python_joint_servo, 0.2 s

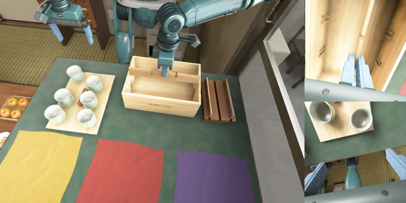R joints 88 58 -101 126 -98 80 -112, 357 -216 928, 0 0 -100, 0 -100 0, 110. L joints 80 37 -97 103 -102 79 -23, 434 137 880, 1 1 -100, 100 -2 1, 5. Torso joints 424. Base. Camera 847 132 1342, -52 -5 -85, -12 99 2
right.servo_j([1.537, 1.021, -1.761, 2.195, -1.714, 1.404, -1.953])
right.gripper.move(0.110)
left.servo_j([1.389, 0.647, -1.696, 1.806, -1.780, 1.384, -0.405])
left.gripper.move(0.005)
torso.move(0.424)
base.move(0.000, 0.000, 0.000)

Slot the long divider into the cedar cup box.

left.servo_j([1.373, 0.646, -1.704, 1.798, -1.795, 1.369, -0.407])
left.gripper.move(0.000)
